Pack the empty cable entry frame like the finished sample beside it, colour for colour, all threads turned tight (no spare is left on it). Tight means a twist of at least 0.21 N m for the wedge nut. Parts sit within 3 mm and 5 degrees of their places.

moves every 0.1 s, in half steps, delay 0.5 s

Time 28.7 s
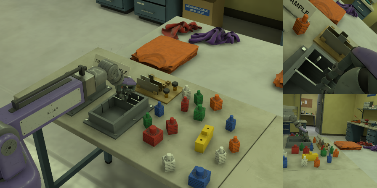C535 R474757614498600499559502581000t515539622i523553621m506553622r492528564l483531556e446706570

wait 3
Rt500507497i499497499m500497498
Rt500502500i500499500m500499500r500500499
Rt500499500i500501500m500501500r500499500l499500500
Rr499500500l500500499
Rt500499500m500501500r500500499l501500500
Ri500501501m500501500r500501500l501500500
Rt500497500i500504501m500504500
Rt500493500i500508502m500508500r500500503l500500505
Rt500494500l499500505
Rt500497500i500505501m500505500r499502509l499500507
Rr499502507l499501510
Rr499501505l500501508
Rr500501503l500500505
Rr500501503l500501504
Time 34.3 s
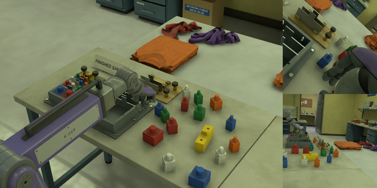C535 R495746579498600499559502581016t514532622i523563623m506563623r492531578l482532570e467697536

R510502591502502499500
R512502601
R513502603
R512500601501500497500
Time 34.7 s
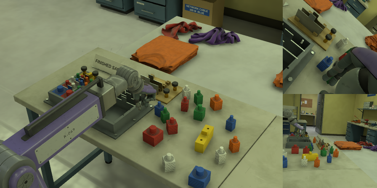C535 R495746584498600499559503581016t514532622i523563623m506563623r492531578l482532570e467697539

R510500602
R510502602
R512502601504502498500
R512500601
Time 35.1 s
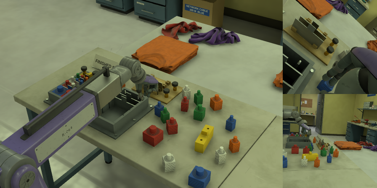C535 R498747603498600499560502580016t514532622i523563623m506563623r492531578l482532570e471697556

R510500602
R510502602
R510502598502502499500
R510502587
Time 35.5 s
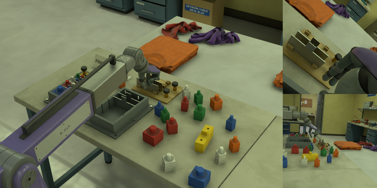C535 R500748625499600498560502580016t514532622i523563623m506563623r492531578l482532570e474698576

R507510558
R503518529
R499514507
hold
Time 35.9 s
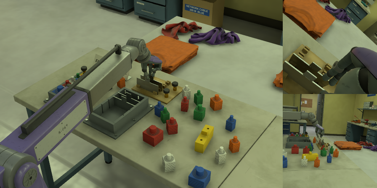C535 R503749646499600499560501580016t514532622i523563623m506563623r492531578l482532570e477699597

hold
hold
hold
hold
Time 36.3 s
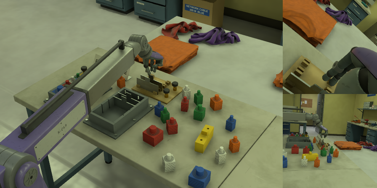C535 R505752657499600500561501579016t514532622i523563623m506563623r492531578l482532570e479701610

hold
R499496498
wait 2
R499506498501500497500
R499518498
R497526499
R499524498
R499516498
hold
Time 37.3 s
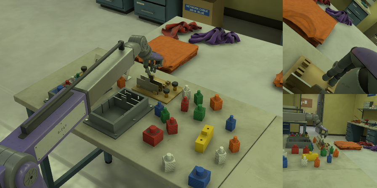C535 R504752657499600500561500579016t514532622i523563623m506563623r492531578l482532570e479702610

hold
hold
hold
Rt501505500i500496499m500497500
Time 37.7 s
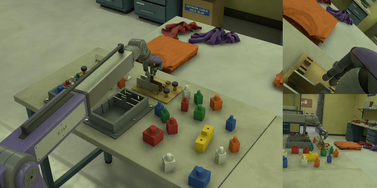C535 R504757657500600500561500579016t514532622i523563623m506563623r492531578l482532570e479706610

Rt501506500i500494499m500495500
Rt500506500i500496499
Rt500505500i500499500m500495500
Rt500505500i500498500m500495500
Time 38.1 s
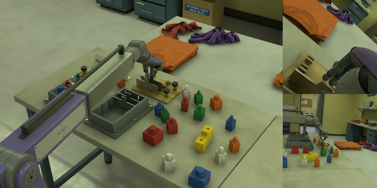C535 R504758657500600500561499579016t514532622i523563623m506563623r492531578l482532570e479707610

Rt500505500i500496499m500495500
Rt500505499m500497500
Rt500500499i500496499m500500499
Rt500505498i500499500m500497499r500500499
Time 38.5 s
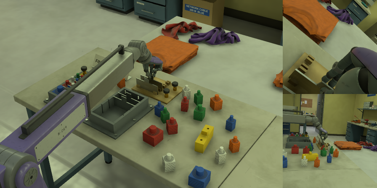C535 R504758657500600500561499579006t515537622i523558622m506558623r492531578l482532570e479707610

Rt501509496i499498499m500495497r500500497l501500499
Rt502514494i499497499m499493497r500499496l501499496
Rt502514495i499495499m499493497r500499496l502499496
Rt501513495r500499496l502499496
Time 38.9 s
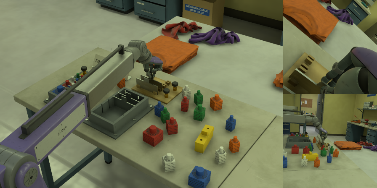C535 R504757657501600500561499579000t515540623i524555621m506555624r492531578l482532570e479707610

Rr500499496l502500496
Rr500499496l501499496
Rr500499496l501499496
Rr500499496l500499496
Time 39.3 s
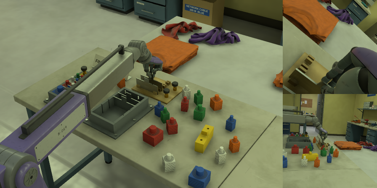C535 R504758658500600500561499579000t515541622i523555621m506555623r492531576l482532568e479707610

R499494498r500499496
R499480498r500499496l500500498
R499462498r500499496l500501498
R498434496
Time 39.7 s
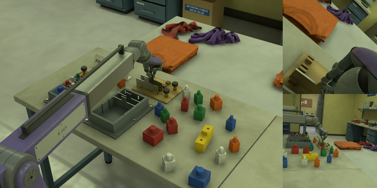C535 R504758657501600500561499579000t515541622i523555621m506555623r492530572l484531562e479707610

R497414493500498500500
R485408474r500501497
R469420452498498501500
R450450428
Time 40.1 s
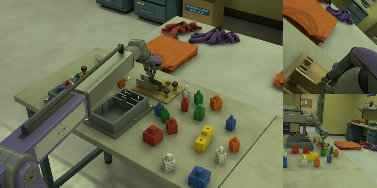C535 R504755658501600500561499579000t515541622i523555621m506555623r492528568l483530559e479706610

R442478414
R436496405
R436498405498498501500
R436498405
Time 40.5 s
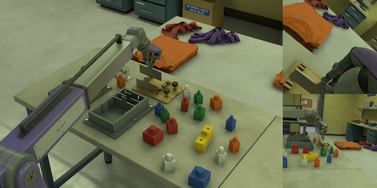C535 R502740655501600500560499580000t515541622i523555621m506555623r492528565l483531557e478693608

R436498405499498503500
R436498403
R437500407
R443514415498498501500
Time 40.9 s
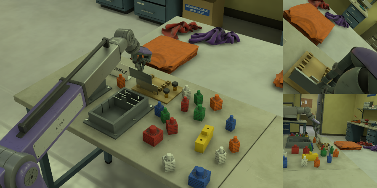C535 R490735638501600500560500580000t515541622i523555621m506555623r492529564l483531557e467688593

R453526429
R470536454
R486534478
R497522493
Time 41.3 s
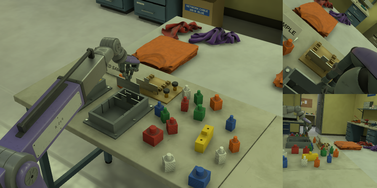C535 R477735619500600500559500581000t515541622i523555621m506555623r492529564l483531557e455688574

R501508497
hold
hold
hold
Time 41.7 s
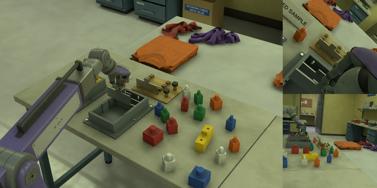C535 R469741607500600499558501581000t515541622i523555621m506555623r492529564l483531557e446692560

hold
R499498498500502500500
R501502497500504500500
R501506497
R499510498
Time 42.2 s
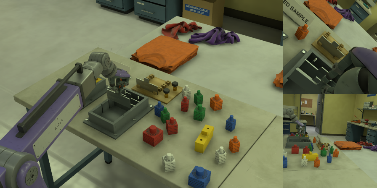C535 R469743607499600499558501581000t515541622i523555621m506555623r492529564l483531557e446695559

R499510498
R499508498
R501506497
hold
Rt501511495i499495498m499492496l501500500
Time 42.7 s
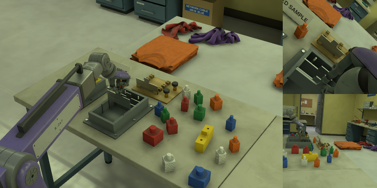C535 R469744607499600499560501580000t515541622i523555621m506555623r492529564l483531557e446695560

hold
hold
hold
hold
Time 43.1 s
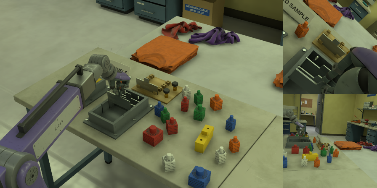C535 R469746607500600499560501580000t515541622i523555621m506555623r492529564l483531557e445697560

hold
hold
R499500498
hold
hold
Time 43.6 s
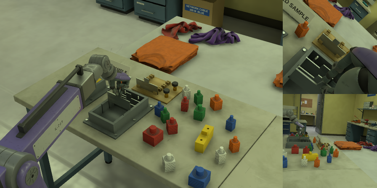C535 R469746607499600499560501580000t515541622i523555621m505554623r492529564l483531556e446697560

hold
R501506497
R501516497
R501524497
R499526498
R499528498
R499528498
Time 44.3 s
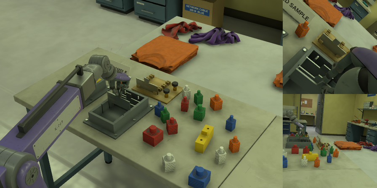C535 R469747607499600499559501580000t515541622i523555621m505554623r492529564l483531556e445698560

R501526497
R501522497
R501512497
R499502498
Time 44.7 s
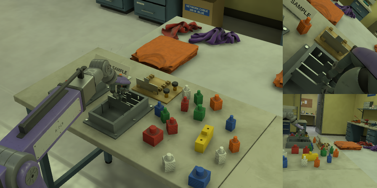C535 R469752607499600499559501580000t515541622i523555621m505554623r492529564l483531556e446701560

hold
hold
hold
Rt501506498i499497499m500497498
